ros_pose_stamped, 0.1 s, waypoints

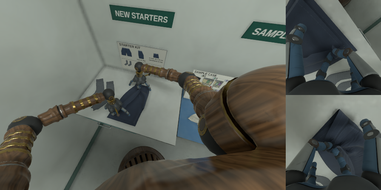R 757 -258 852, 0 0 -100, -77 63 0, 1, tips 0 -18 175, 115 0 177, 1 3 173, -116 0 177. L 567 39 858, 0 -1 -100, -78 63 0, 0, tips 0 9 179, 116 0 177, -1 -11 180, -116 0 177. Base. Head -22 56. Camera 105 -28 1739, 51 -21 -83, -38 -93 0
right_pose: {position: {x: 0.7572, y: -0.2579, z: 0.8518}, orientation: {x: -0.428, y: 0.904, z: 0.002, w: 0.000}}
right_gripper: {position: 0.0008}
right_thumb: {thumb_x: 0.0000, thumb_y: -0.0179, thumb_z: 0.1752}
right_index: {index_x: 0.1154, index_y: 0.0000, index_z: 0.1773}
right_middle: {middle_x: 0.0009, middle_y: 0.0025, middle_z: 0.1734}
right_ring: {ring_x: -0.1159, ring_y: 0.0000, ring_z: 0.1771}
left_pose: {position: {x: 0.5668, y: 0.0387, z: 0.8582}, orientation: {x: 0.432, y: -0.902, z: 0.002, w: 0.002}}
left_gripper: {position: 0.0003}
left_thumb: {thumb_x: 0.0000, thumb_y: 0.0091, thumb_z: 0.1787}
left_index: {index_x: 0.1159, index_y: 0.0000, index_z: 0.1768}
left_middle: {middle_x: -0.0005, middle_y: -0.0108, middle_z: 0.1799}
left_ring: {ring_x: -0.1158, ring_y: 0.0000, ring_z: 0.1768}
base: {forward: 0.0000, left: 0.0000, turn_left: 0.000}
head: {pan: -0.385, tilt: 0.979}

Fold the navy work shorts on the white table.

right_pose: {position: {x: 0.7580, y: -0.2561, z: 0.8478}, orientation: {x: -0.423, y: 0.906, z: 0.003, w: 0.002}}
right_gripper: {position: 0.0000}
right_thumb: {thumb_x: 0.0000, thumb_y: 0.0026, thumb_z: 0.1615}
right_index: {index_x: 0.1158, index_y: 0.0000, index_z: 0.1769}
right_middle: {middle_x: -0.0001, middle_y: -0.0270, middle_z: 0.1479}
right_ring: {ring_x: -0.1160, ring_y: 0.0000, ring_z: 0.1768}
left_pose: {position: {x: 0.5683, y: 0.0424, z: 0.8522}, orientation: {x: 0.430, y: -0.903, z: 0.000, w: 0.000}}
left_gripper: {position: 0.0000}
left_thumb: {thumb_x: 0.0000, thumb_y: -0.0208, thumb_z: 0.1566}
left_index: {index_x: 0.1157, index_y: 0.0000, index_z: 0.1768}
left_middle: {middle_x: 0.0002, middle_y: 0.0321, middle_z: 0.1434}
left_ring: {ring_x: -0.1157, ring_y: 0.0000, ring_z: 0.1769}
